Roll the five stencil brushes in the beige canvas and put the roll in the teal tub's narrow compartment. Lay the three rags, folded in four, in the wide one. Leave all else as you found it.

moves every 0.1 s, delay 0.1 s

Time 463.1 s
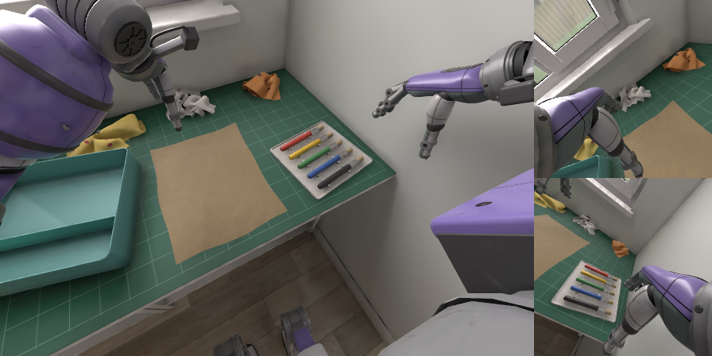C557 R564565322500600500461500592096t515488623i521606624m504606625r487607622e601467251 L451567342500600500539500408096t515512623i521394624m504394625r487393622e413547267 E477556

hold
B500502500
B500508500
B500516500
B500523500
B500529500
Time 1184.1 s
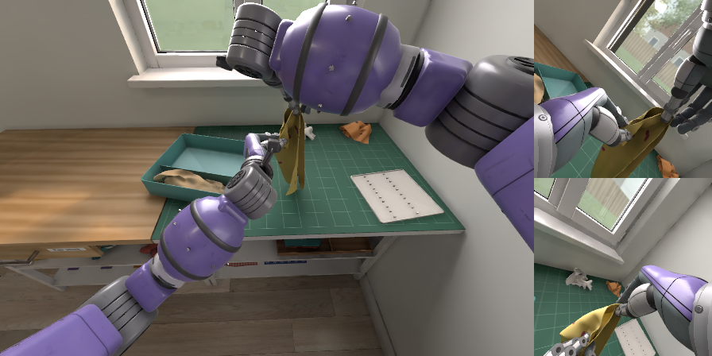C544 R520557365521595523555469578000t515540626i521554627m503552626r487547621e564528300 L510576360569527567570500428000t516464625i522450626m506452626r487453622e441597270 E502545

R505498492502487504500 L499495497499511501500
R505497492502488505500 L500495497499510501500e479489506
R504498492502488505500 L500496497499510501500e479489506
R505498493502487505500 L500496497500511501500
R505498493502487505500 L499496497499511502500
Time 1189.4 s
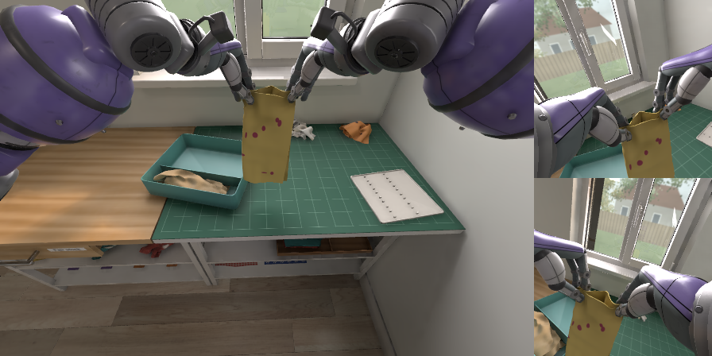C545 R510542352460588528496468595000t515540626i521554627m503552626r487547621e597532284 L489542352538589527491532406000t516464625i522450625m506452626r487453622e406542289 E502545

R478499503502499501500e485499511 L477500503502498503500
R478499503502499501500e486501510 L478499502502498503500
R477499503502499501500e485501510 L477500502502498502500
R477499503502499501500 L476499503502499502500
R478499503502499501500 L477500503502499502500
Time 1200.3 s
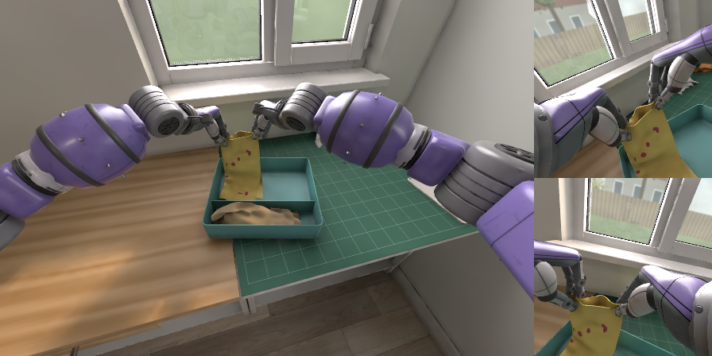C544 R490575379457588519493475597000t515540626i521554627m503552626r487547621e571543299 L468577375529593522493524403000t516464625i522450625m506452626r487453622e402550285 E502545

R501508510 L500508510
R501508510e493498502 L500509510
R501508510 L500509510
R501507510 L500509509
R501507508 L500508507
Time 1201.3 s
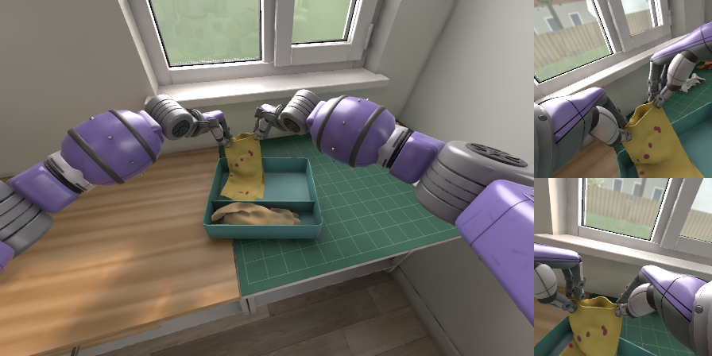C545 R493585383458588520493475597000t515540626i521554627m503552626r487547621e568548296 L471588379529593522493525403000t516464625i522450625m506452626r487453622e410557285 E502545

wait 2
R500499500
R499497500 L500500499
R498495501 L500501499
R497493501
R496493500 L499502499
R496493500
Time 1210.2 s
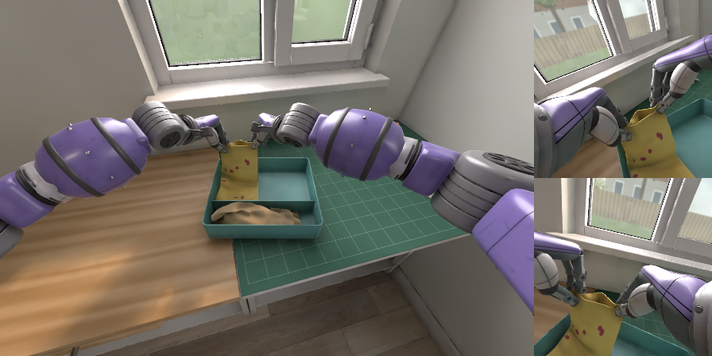C544 R489583378458588521493474596000t515540626i521554627m503552626r487547621e571546298 L467583374529593523493526404000t516464625i522450625m506452626r487453622e401552283 E502545

R501505505 L500505504
R500508509 L500507508
R500510511 L500510510
R500511512499500500500 L500511511499500500500
R501511511 L500511509
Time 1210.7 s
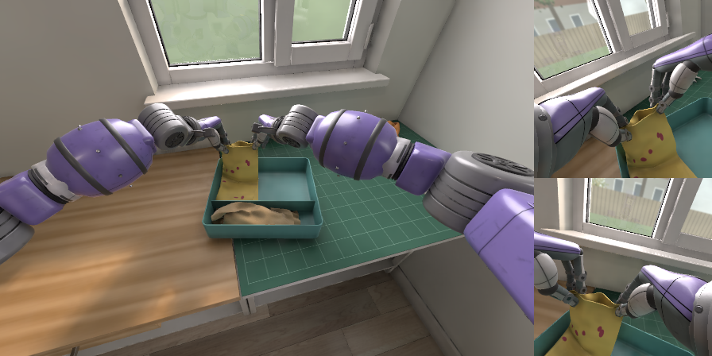C544 R489586382458589520493475596000t515540626i521554627m503552626r487547621e568547298 L467586378529593522493525403000t516464625i522450625m506452626r487453622e403553285 E502545

R501510505499500500500 L500509505499500501500
R500509499 L500509500499499502500
R500508493499500500500 L500509495499499503500
R500508488 L500508491499499503500
R500508486498501500500 L500508489499499503500
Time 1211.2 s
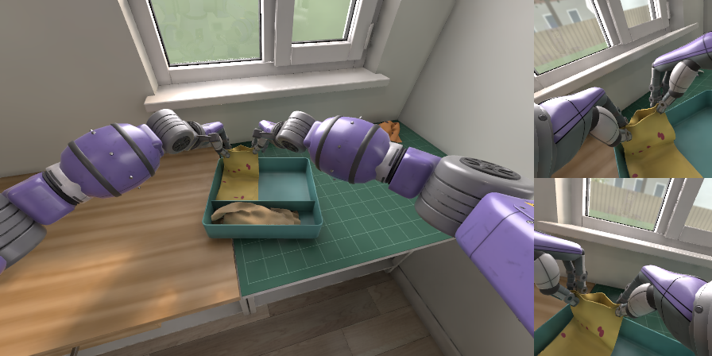C544 R489591382458589518493477597000t515540626i521554627m503552626r487547621e566548298 L467591378526594521493523403000t516464625i522450625m506452626r487453622e405555286 E502545

R500508486 L500508488499499503500
R500508487498500500500 L500508488499500503500
R500509487 L500508489498500502500e496499497
R500509487498499501500 L501509490498500502500
R501509487 L501509490499500502500
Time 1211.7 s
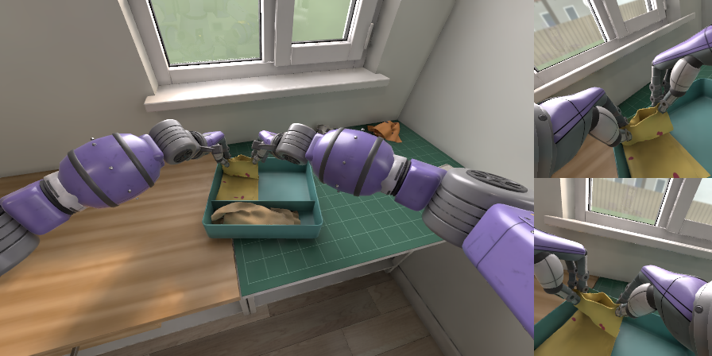C544 R489596375458589516493479598000t515540626i521554627m503552626r487547621e570552296 L467596372522596519493520402000t516464625i522450625m506452626r487453622e403556284 E502545

R500510487499500501500e507504495 L501510489499500502500
R500510487499500501500 L500510489499499502500
R500509487498500501500 L500509490499499502500
R500510487 L501510489498500502500
R500510488499499501500 L501509490
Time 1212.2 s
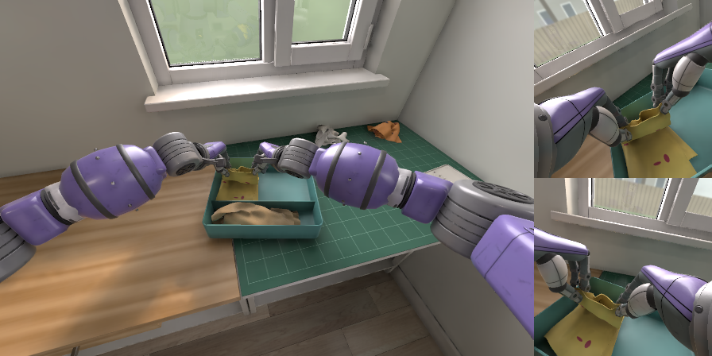C545 R492605364456589514494482598000t515540626i521554627m503552626r487547621e576559289 L470605363518597517493519402000t516464625i522450625m506452626r487453622e405562278 E502545

R501510488499499502500 L501510490499500502500
R501511488498500502500 L500511490499499502500
R501512489498500502500 L501512490498499503500
R500512489498500501500 L501512490498500503500
R500511490498500501500 L501511491498500503500
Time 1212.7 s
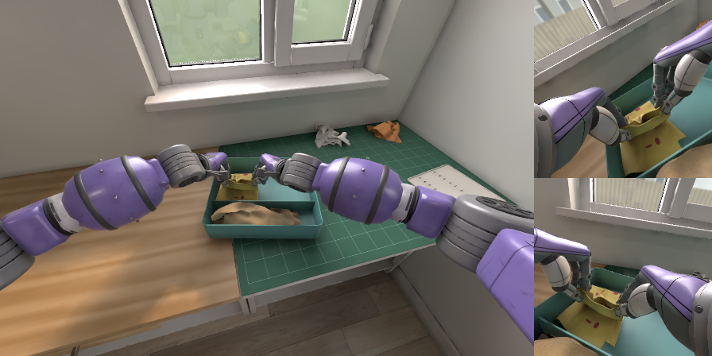C545 R492611358454588511493484599000t515540626i521554627m503552626r487547621e579564286 L470611358514598515493516401000t516464625i522450625m506452626r487453622e405564276 E502545

R500510492498500501500 L500510492
R501508494 L501507495499500501500
L501503497500500501500
hold
L500500500
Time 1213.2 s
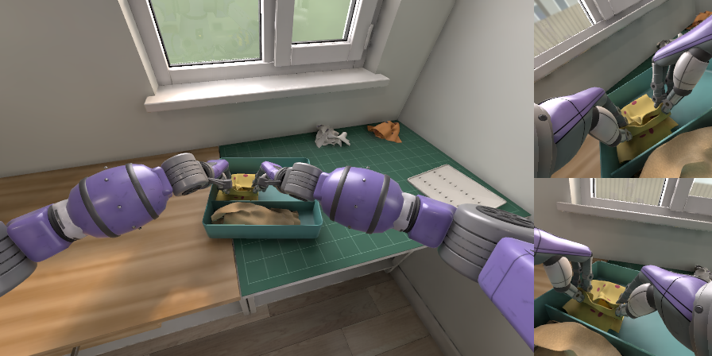C545 R492614354453588510494486599000t515540626i521554627m503552626r487547621e580566284 L470614355511598513493514401000t516464625i522450625m506452626r487453622e405566275 E502545

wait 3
R500501499 L500501500
R500503499 L500503499
R500505498 L500505498
R499506498 L500506498
R499507498 L499507497
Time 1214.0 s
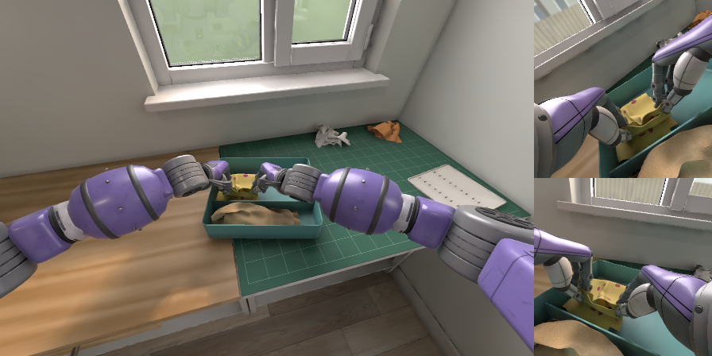C545 R492615354453588509494486599000t515540626i521554627m503552626r487547621e580567284 L470615354511598513493514401000t516464625i522450625m506452626r487453622e405566275 E502545

R500507498 L499507497
R500506498 L499506498
R500504499 L500504499
R500502500 Lt503467485i497520491m499510494
Lt502475490i498515493m498508495
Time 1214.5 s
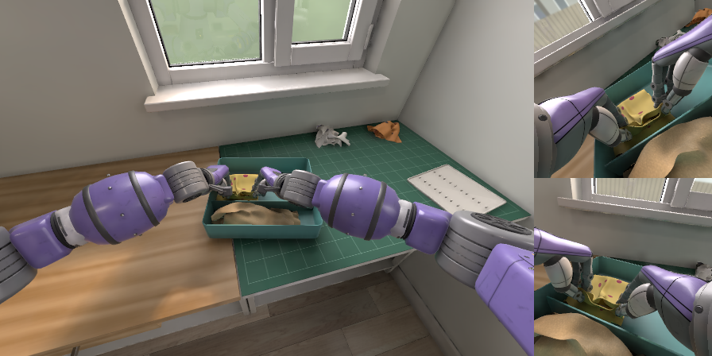C545 R492618353453588509494486599000t515540626i521554627m503552626r487547621e579569283 L470618353511598513493514401000t516464625i522450625m506452626r487453622e405568274 E502545

Lt501481494i498512496m500506497
Lm502503498
hold
hold
Rt501514494i500492496m501498497r500504501 Lt501488495i500507497m500500498r500496500
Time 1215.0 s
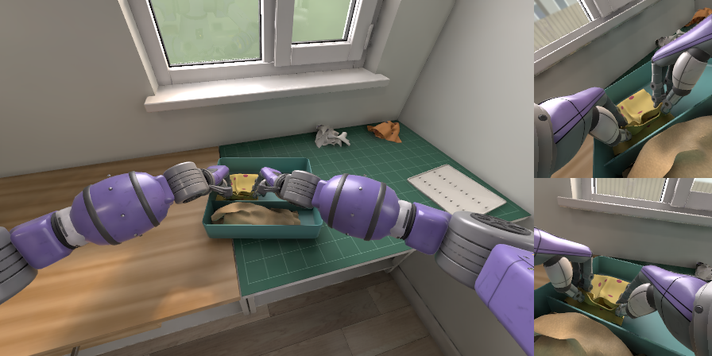C545 R492619353453588509494486599000t515540626i521554627m503552626r487547621e579569283 L470619353511598513493514401000t516463625i521449626m504453625r487453622e405568274 E502545

R500499500t501500498i500505500m501506499r500508500 L500499500t500499498i501493501m500490500r499492500
R500499500499500500500t500490499i500509499m500511500r499518502 L500498501499500500500t499507499i500488500m500487500r500485500
R500498501t500488499i500509499m500510500r500514501 Lt499509500i500486500m500487500r501490500
R500498501498500500500i500507499r500509500 L500498501498500500500t499508501i500491499m500490500r501492500
R500498501t500495500i500503500r501502499e501493504 L500498501i500497499m500495500r500495500
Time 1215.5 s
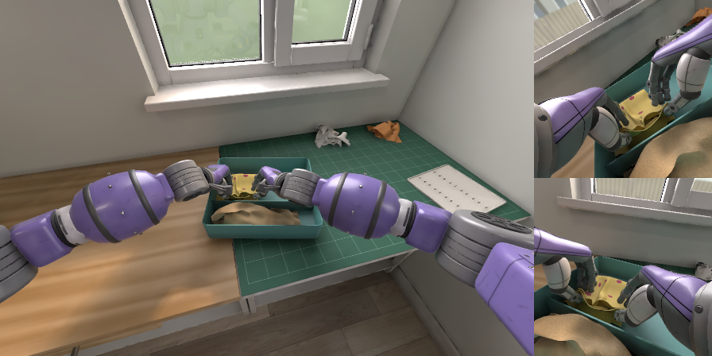C545 R492618353453588509494487599016t515532624i521563625m504563626r487564623e579569283 L470618353511599512493513401017t515469624i521437626m504439625r488440622e405567274 E502545

R500498501 L500497502499500500500
R500497502499500500500 L500498501499500500500
L500498501499500500500t500499500
L500499501
R500500500
